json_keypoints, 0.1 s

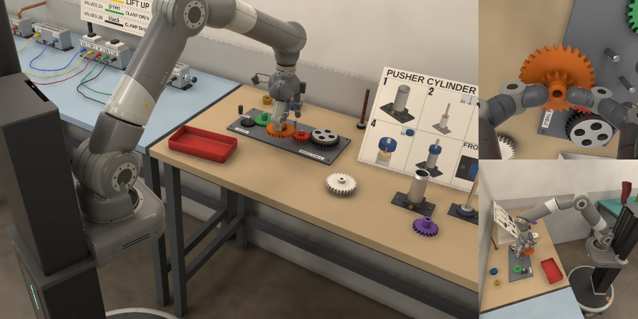R 669 64 90, 0 -1 -100, 85 52 -1, 17, tips 0 -22 157, 30 96 176, 0 18 160, -30 95 176. Base. Camera -278 -891 863, 52 64 -56, 78 -62 2
{"arm": {"points": [669.1, 65.2, 210.2, 652.7, 54.5, 90.4, 684.5, 74.0, 90.1], "thumb": [0.0, -22.4, 157.4], "index": [30.3, 95.8, 176.1], "middle": [0.0, 18.3, 159.6], "ring": [-30.3, 95.4, 176.3]}, "base": [0.0, 0.0, 0.000]}

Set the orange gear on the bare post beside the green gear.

{"arm": {"points": [682.3, 77.6, 212.1, 672.7, 72.1, 92.1, 692.1, 83.4, 92.1], "thumb": [0.0, -19.1, 156.0], "index": [30.3, 95.5, 176.3], "middle": [0.0, 13.4, 157.0], "ring": [-30.3, 95.0, 176.5]}}
